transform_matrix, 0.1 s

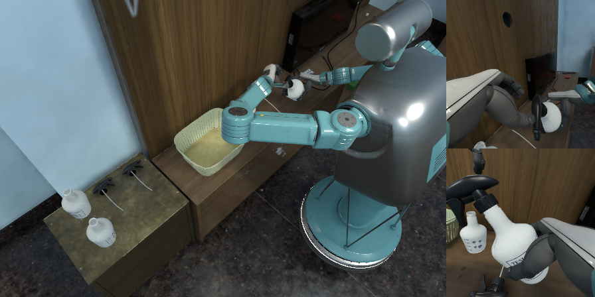R 532 -83 136, 21 56 -80, 98 -15 15, 62, tips 16 7 124, 20 84 125, 4 84 125. L 540 30 278, -14 -67 -73, -80 51 -31, 47, tips 15 -16 124, 21 -77 125, 4 -78 125. Base. Camera -46 901 1225, 42 -39 -82, -67 -74 1
right matrix: 0.038 0.977 0.212 0.532 0.814 -0.153 0.560 -0.083 0.579 0.151 -0.801 0.136; gripper: 0.062; thumb: 0.016 0.007 0.124; index: 0.020 0.084 0.125; middle: 0.004 0.084 0.125
left matrix: -0.580 -0.802 -0.144 0.540 -0.539 0.510 -0.670 0.030 0.611 -0.311 -0.728 0.278; gripper: 0.047; thumb: 0.015 -0.016 0.124; index: 0.021 -0.077 0.125; middle: 0.004 -0.078 0.125
base: 0.000 0.000 0.000

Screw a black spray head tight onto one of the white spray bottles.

right matrix: 0.140 0.961 0.237 0.522 0.824 -0.246 0.510 -0.075 0.549 0.124 -0.827 0.130; gripper: 0.048; thumb: 0.018 0.046 0.117; index: 0.020 0.058 0.121; middle: 0.004 0.068 0.122
left matrix: -0.461 -0.882 -0.097 0.530 -0.648 0.409 -0.643 0.036 0.607 -0.234 -0.760 0.274; gripper: 0.045; thumb: 0.015 -0.018 0.124; middle: 0.004 -0.076 0.125
